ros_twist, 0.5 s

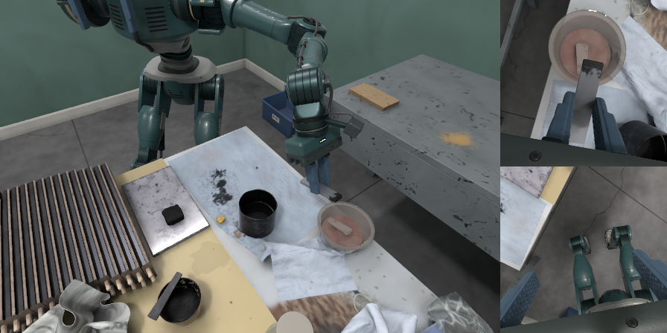R 348 59 332, 0 0 -100, 0 -100 0, 110. L 535 577 100, 28 29 -92, 75 -66 2, 22. Camera 936 504 532, -70 -14 -70, -19 98 0

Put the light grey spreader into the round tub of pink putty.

right_twist: {linear: {x: 0.000, y: 0.000, z: 0.000}, angular: {x: 0.00, y: 0.00, z: 0.00}}
right_gripper: {position: 0.110}
left_twist: {linear: {x: 0.050, y: 0.073, z: -0.005}, angular: {x: 0.04, y: -0.03, z: -0.10}}
left_gripper: {position: 0.012}
